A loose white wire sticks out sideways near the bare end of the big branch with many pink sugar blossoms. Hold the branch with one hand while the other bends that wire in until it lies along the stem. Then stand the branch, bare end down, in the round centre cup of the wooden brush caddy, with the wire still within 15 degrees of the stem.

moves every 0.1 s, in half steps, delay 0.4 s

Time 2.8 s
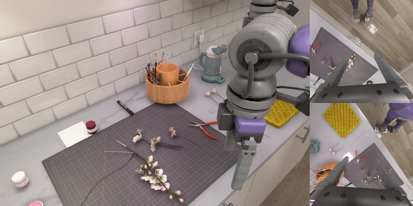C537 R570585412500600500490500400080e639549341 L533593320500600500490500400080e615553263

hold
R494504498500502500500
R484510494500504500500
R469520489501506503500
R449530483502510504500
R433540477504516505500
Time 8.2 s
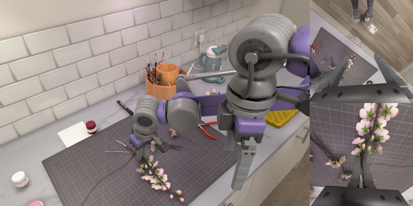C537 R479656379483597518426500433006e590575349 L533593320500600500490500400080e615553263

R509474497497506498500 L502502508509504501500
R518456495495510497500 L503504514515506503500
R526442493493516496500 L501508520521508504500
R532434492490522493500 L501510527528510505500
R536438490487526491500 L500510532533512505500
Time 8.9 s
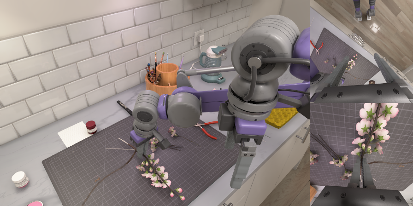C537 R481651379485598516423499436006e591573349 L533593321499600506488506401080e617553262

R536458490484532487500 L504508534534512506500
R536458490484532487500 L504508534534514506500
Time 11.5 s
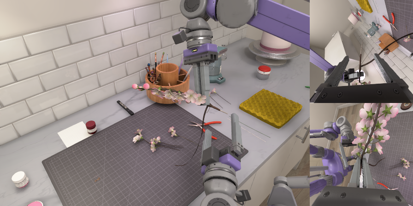C537 R527587364503581441435547560006e613558354 L539602362523492597438575521080e605558264

L502502511518508502500
L503502507512506501500
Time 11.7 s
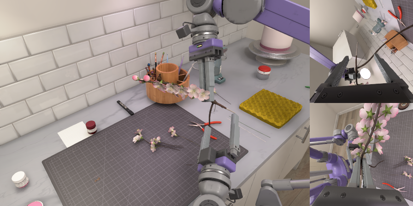C537 R529585363501579438440550563006e616557354 L539602364528481594437571533080e599562267

hold
L502500501502500501500
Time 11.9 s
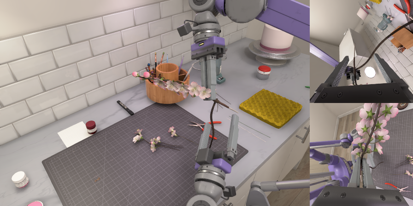C537 R529584363500578437442552563006e616557353 L540603367533471590437565543080e594566271

hold
hold
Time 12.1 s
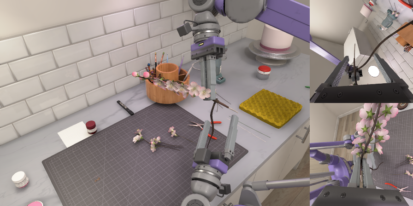C537 R529584363500578437442552563006e616557354 L540603368536465587438561550080e591569273

hold
hold
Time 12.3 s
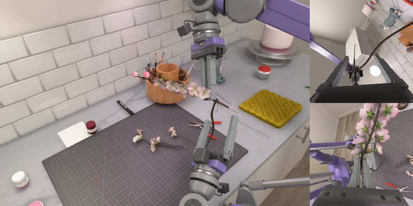C537 R529584363500578437442552563006e616557354 L540603368537463585439559552080e590570274

L499500502
L503494509
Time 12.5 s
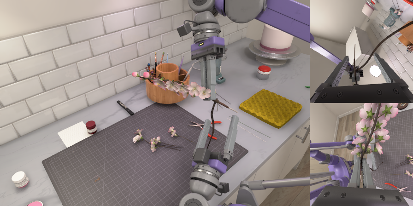C537 R529584363500578437442552563006e616557354 L540603368537463585438559552080e590570274

L509488523
L518482538
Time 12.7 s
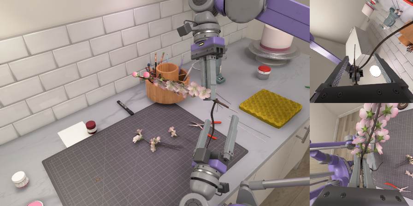C537 R529584363500578437442552563006e616557354 L540603368537463585438559552080e590570274

L521478548
L517480543498502499500
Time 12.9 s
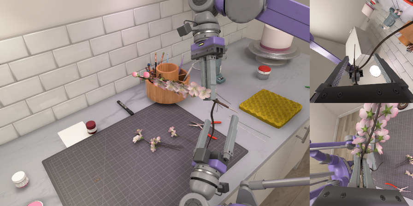C537 R529584363500578437442552563006e616557354 L540603369537463585438559552080e590570274

L513486531498502499460
L512488508500500500460
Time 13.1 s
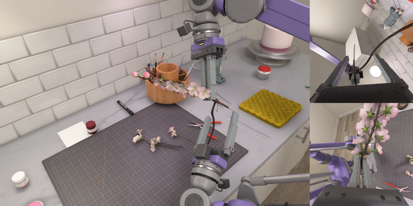C537 R529584363500578437442552563006e616557354 L541602372537463585438559552080e591570275

L516486491500500500460
L517486482500500500460
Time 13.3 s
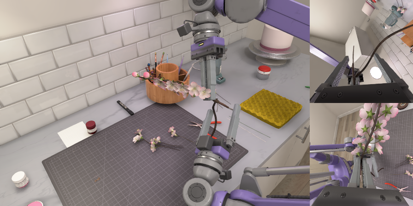C537 R529584363500578437442552563006e616557354 L544599377537463585438559552080e592569276

L516488484500500500460
L511490488500500500465
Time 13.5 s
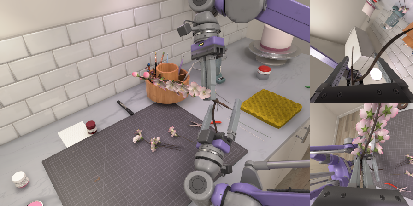C537 R529584363500578437442552563006e616557354 L545598379538464585439559552079e593569277

R500500500 L506494492
hold
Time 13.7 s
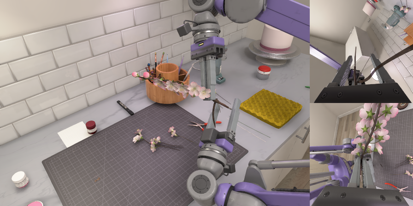C537 R529584363500578437442552563006e616557354 L547596378538464585439559552050e594567276

hold
hold
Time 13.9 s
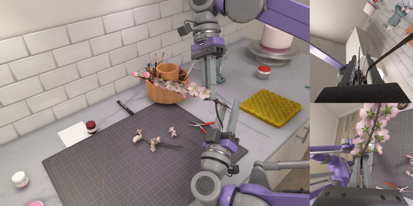C537 R529584363500578437442552563006e616557354 L548595376537464585439559552023e596566275

L500500500500500500524
hold
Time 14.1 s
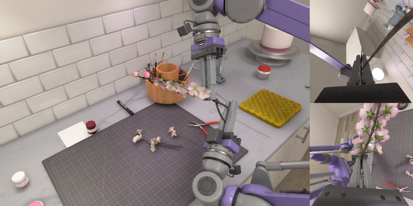C537 R529584363500578437442551563006e616557354 L549595376537464585439559552006e597565274

hold
hold
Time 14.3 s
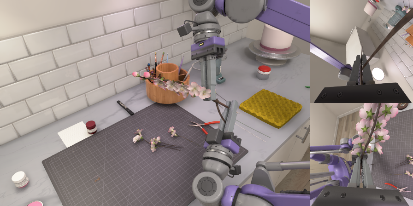C537 R529584363500578437442551563006e617557353 L549595376538464585439559552006e597565274

hold
hold
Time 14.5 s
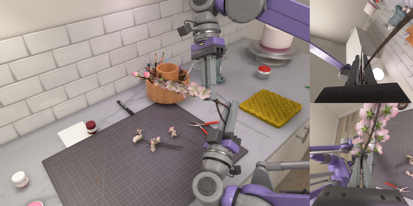C537 R529584363500578437442551563006e617557353 L549595376538464585439559552018e597565274

hold
hold
